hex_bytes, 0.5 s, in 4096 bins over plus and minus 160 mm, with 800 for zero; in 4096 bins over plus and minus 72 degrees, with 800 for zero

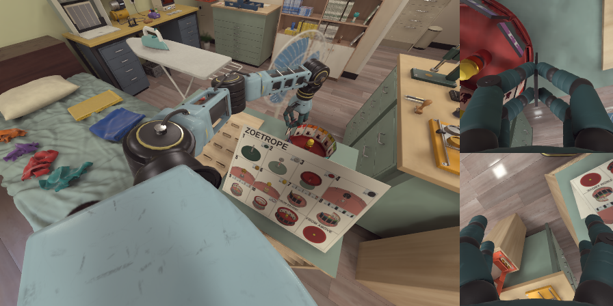R 423 269 -68, 0 100 0, -52 0 85, 112, tips 19 -66 131, 19 66 131, -19 66 131, -19 -66 131. L 277 475 509, 0 100 0, -64 0 77, 0, tips 18 7 131, 19 -7 131, -19 -7 131, -19 7 130. Base. Head 59 54. Camera 624, 0 81 59, 100 0 0

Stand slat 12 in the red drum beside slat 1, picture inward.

80080080080080080000080080080080080080080080080080080080080B7B4819800800800FFF800800800800800800800800800800800800800800800800800
